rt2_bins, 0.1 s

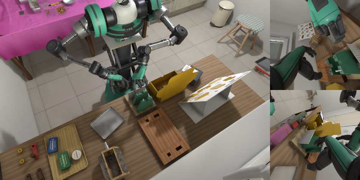R 427 -223 972, 58 1 -81, -2 100 -1, 76, tips 15 1 124, 24 92 125, 6 92 125, -10 41 66, -21 39 60. L 517 -114 1046, 54 17 -82, -30 95 0, 68, tips 15 -6 124, 24 -88 125, 6 -88 125, -10 -40 66, -22 -39 60. Base. Camera 977 -425 1883, -47 27 -84, 46 89 3

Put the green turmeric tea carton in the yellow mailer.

0 128 128 128 128 128 128 53 128 128 128 128 128 128 128 128 128 128 128 128 128 128 128 128 128 128 128 128 128 76 128 128 128 128 128 128 128 128 128 128 128 128 128 128 128 132 110 124
